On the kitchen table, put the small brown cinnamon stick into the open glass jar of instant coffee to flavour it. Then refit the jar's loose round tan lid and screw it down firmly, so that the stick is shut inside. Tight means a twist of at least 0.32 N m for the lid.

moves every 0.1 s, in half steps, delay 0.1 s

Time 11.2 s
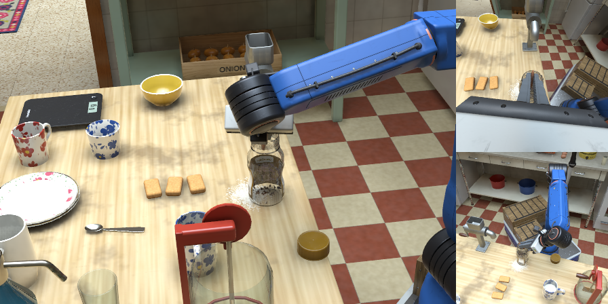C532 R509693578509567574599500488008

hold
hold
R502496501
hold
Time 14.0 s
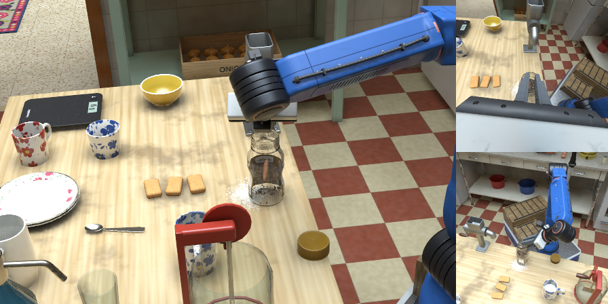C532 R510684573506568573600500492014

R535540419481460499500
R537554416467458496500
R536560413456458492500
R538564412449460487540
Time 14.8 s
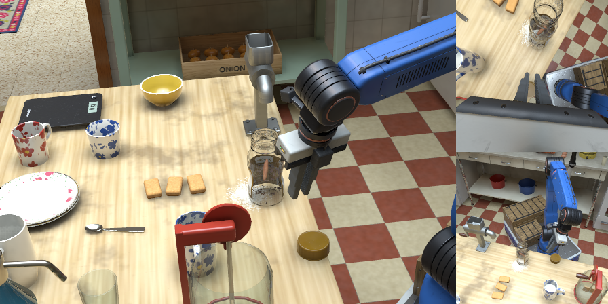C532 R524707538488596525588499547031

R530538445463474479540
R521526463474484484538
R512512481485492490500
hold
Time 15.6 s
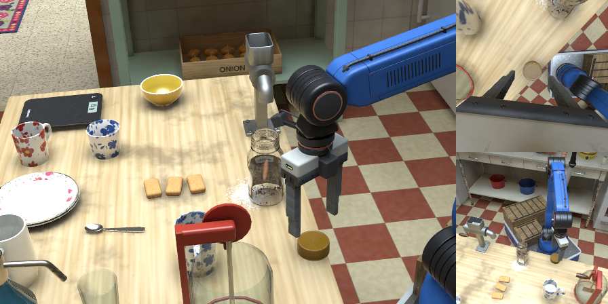C532 R530715528500600500579500562092

hold
hold
hold
hold
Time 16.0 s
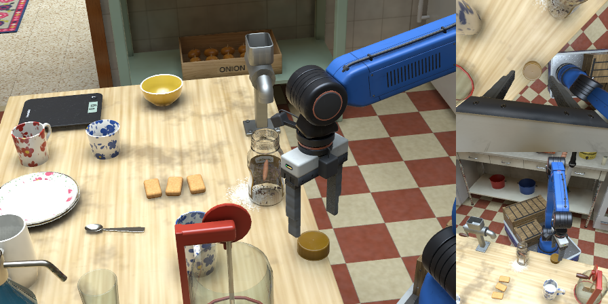C532 R530715528500600500579500561092

hold
hold
hold
hold
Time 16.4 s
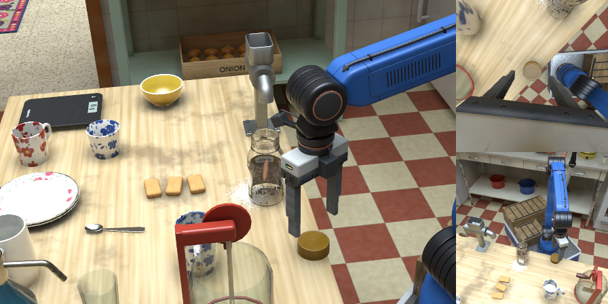C532 R530715528500600500579500561092

hold
hold
hold
hold
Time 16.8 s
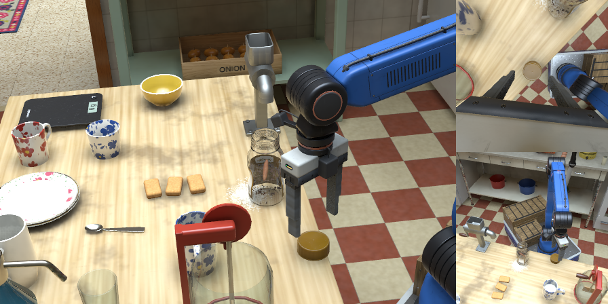C532 R530715528500600500579500561092

hold
hold
hold
hold
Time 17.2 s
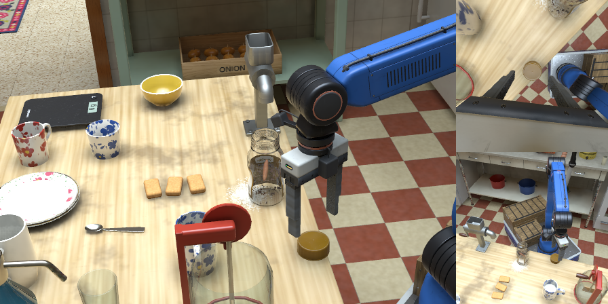C532 R530715528500600500579500561092

hold
hold
hold
hold
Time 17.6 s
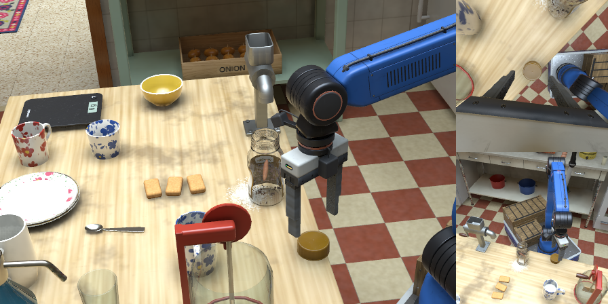C532 R530715528500600500579500561092

hold
hold
hold
hold
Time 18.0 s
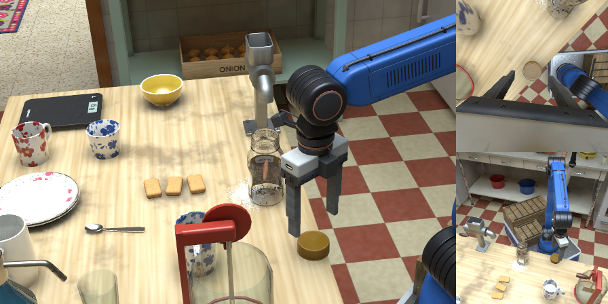C532 R530715528500600500579500561092

hold
hold
hold
hold
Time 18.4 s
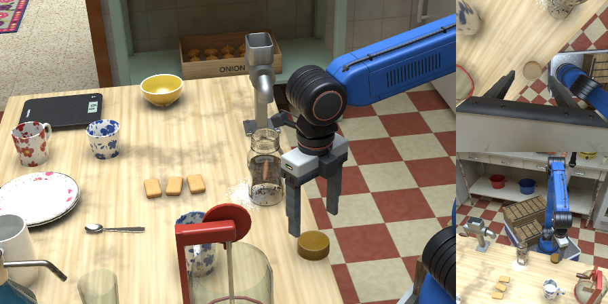C532 R530715528500600500579500561092

R503508499500500500496
R504524500
R504540500
R504548500
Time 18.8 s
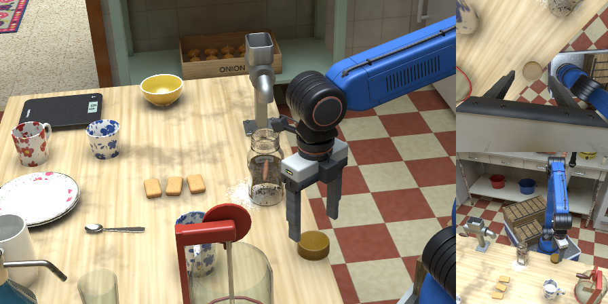C532 R530720528500600500579500561092

R504548500
R504542501
R502534501
R502526501
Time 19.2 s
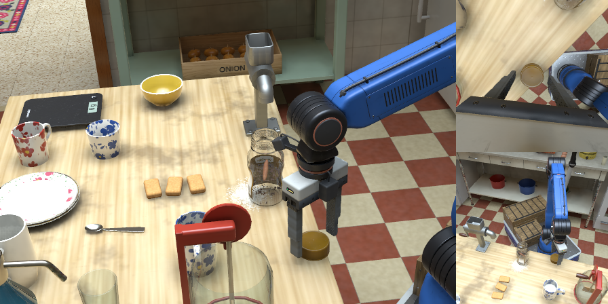C532 R530729528500600500579500561088

R503512499
hold
R502496501
R502496501500500500460
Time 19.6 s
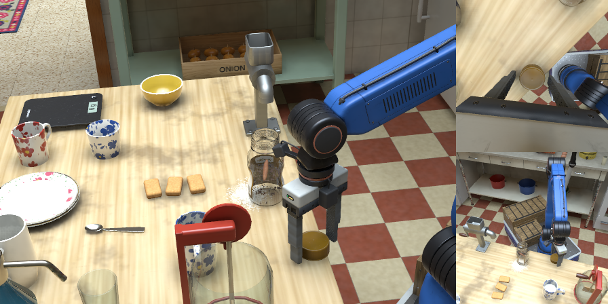C532 R530732528500600500579500561088

R502496501500500500460
R502496501499500502460
hold
hold
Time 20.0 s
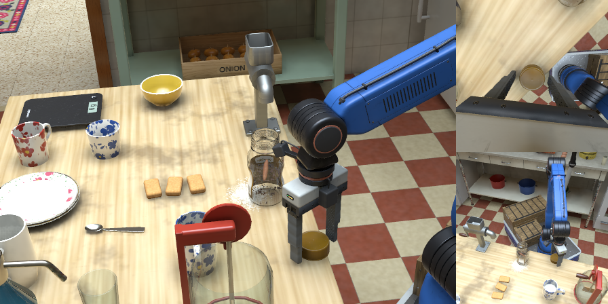C532 R530732528500600499579500561086

R503498499500500500460
R503498499500500500490
R502496501500500500490
R502496501500500500490
